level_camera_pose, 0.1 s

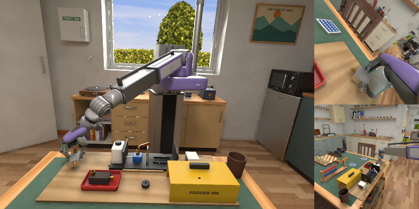R -319 407 591, 0 100 0, -93 0 -37, 28, tips 15 25 122, 24 67 123, 6 68 123, -8 28 66, -17 31 57. Base. Camera 758, 1 28 96, 100 -5 0
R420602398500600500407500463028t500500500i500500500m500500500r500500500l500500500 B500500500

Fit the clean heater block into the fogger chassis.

R423595398499600500409499459013t504536483i497479494m499480492r500500498l500500501
